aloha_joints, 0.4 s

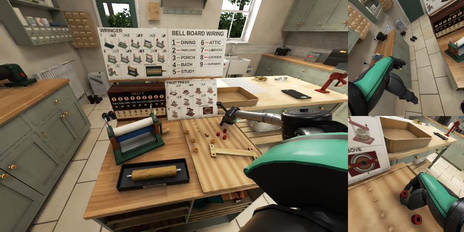R joints 58 71 -85 57 -127 37 -81, 485 -686 25, 31 6 -95, 18 -98 -1, 6, tips 15 31 124, 16 61 125, 6 44 73, -10 40 64, -21 39 58. L joints 7 120 24 105 113 -74 26, 419 338 505, 0 0 -100, -100 0 0, 96, tips 15 12 123, 21 -106 124, 4 -106 125, -13 -107 122, -28 -104 102. Torso joints 361. Base. Head -29 35. Camera 89 -43 574, 70 -40 -59, -49 -87 1
[0.125, 2.096, 0.427, 1.828, 1.968, -1.297, 0.452, 1.00, 0.015, 0.012, 0.123, 0.021, -0.106, 0.124, 0.004, -0.106, 0.125, -0.013, -0.107, 0.122, -0.028, -0.104, 0.102, 1.013, 1.241, -1.486, 0.989, -2.224, 0.645, -1.411, 0.07, 0.015, 0.031, 0.124, 0.016, 0.061, 0.125, 0.006, 0.044, 0.073, -0.010, 0.040, 0.064, -0.021, 0.039, 0.058, 0.361, 0.000, 0.000, 0.000, -0.512, 0.609]

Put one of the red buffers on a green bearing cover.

[0.127, 2.094, 0.427, 1.828, 1.967, -1.298, 0.452, 1.00, 0.015, 0.012, 0.123, 0.021, -0.106, 0.124, 0.004, -0.106, 0.125, -0.013, -0.107, 0.122, -0.028, -0.104, 0.102, 1.034, 1.272, -1.475, 1.036, -2.225, 0.678, -1.420, 0.00, 0.016, 0.046, 0.120, 0.018, 0.048, 0.121, 0.006, 0.044, 0.069, -0.010, 0.040, 0.060, -0.020, 0.039, 0.054, 0.361, 0.000, 0.000, 0.000, -0.512, 0.609]
